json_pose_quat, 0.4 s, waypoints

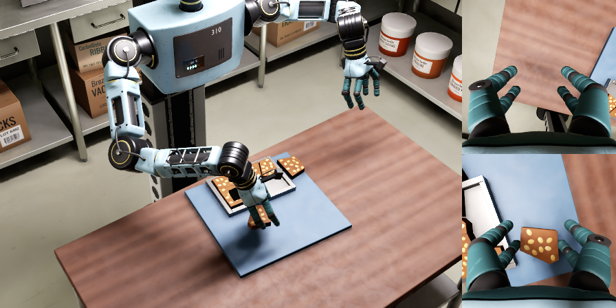R 561 -95 87, 15 37 -92, 92 -38 0, 77, tips 19 -47 131, 19 46 131, -19 39 131, -19 -39 131. L 446 342 200, 35 9 -93, 26 -97 0, 66, tips 19 41 131, 19 -41 131, -19 -40 131, -19 40 131. Base. Camera 1332 -731 1236, -60 41 -69, 56 83 1
{"right": {"position": [0.561, -0.095, 0.087], "rotation": [0.112, -0.814, -0.544, -0.170], "gripper": 0.077, "thumb": [0.019, -0.047, 0.131], "index": [0.019, 0.046, 0.131], "middle": [-0.019, 0.039, 0.131], "ring": [-0.019, -0.039, 0.131]}, "left": {"position": [0.446, 0.342, 0.200], "rotation": [0.023, -0.974, -0.129, -0.183], "gripper": 0.066, "thumb": [0.019, 0.041, 0.131], "index": [0.019, -0.041, 0.131], "middle": [-0.019, -0.040, 0.131], "ring": [-0.019, 0.040, 0.131]}, "base": [0.000, 0.000, 0.000]}

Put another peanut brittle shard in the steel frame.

{"right": {"position": [0.534, -0.058, 0.091], "rotation": [0.084, -0.896, -0.394, -0.187], "index": [0.019, 0.047, 0.131], "middle": [-0.019, 0.031, 0.130], "ring": [-0.019, -0.031, 0.130]}, "left": {"position": [0.446, 0.341, 0.200]}}
